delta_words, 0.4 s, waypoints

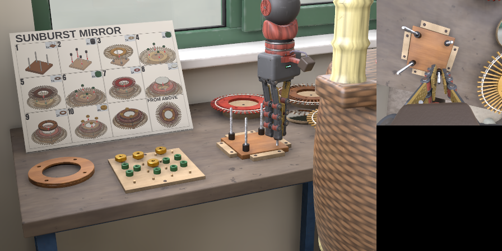R 193 420 1149, 0 100 0, 79 0 62, 13. Camera 474, -1 33 94, 100 3 0

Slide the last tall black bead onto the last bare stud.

R right 1 down 15 tipaway 0 close 4
